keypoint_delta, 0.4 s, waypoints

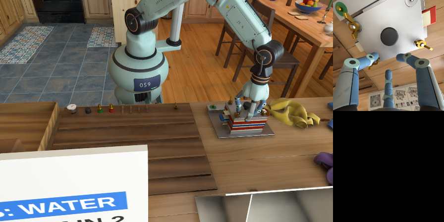R 341 560 689, 0 100 1, 71 1 -71, 46, tips 0 -35 148, 25 14 147, -25 15 146. Base. Camera 681, 3 63 77, 100 -5 0

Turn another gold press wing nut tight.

R494502476503500497497500503t500506498i500500500m500500500 B500500501
